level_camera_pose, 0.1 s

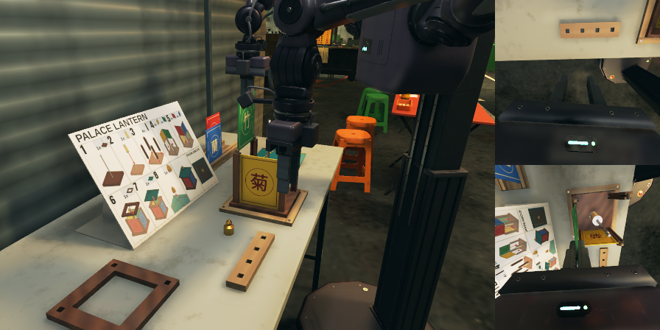R 2 193 952, 0 100 1, 93 0 -36, 2. L 79 264 577, 0 100 0, 46 0 89, 34. Base. Camera 1295, 1 37 93, 100 -2 0
R501548488500600501593500464002 L520566394500600500546500589034 B500500500

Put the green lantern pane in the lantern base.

R500549488500600501593500464000
